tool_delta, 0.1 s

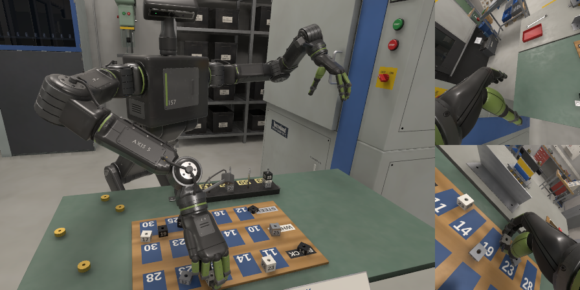R 4 454 440, 1 100 0, 49 -1 -87, 19, tips 15 30 124, 24 65 125, 6 65 125, -10 40 63, -21 40 57. L 391 143 949, 0 100 0, -72 0 70, 96, tips 15 12 123, 21 -106 124, 4 -106 125, -13 -107 122, -28 -104 102. Base. Camera 480, 1 34 94, 100 -3 0

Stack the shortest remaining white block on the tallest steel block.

R511486478500500501485t502516495i499491498m500491497r500500498l501500498 L500500500 B500500500
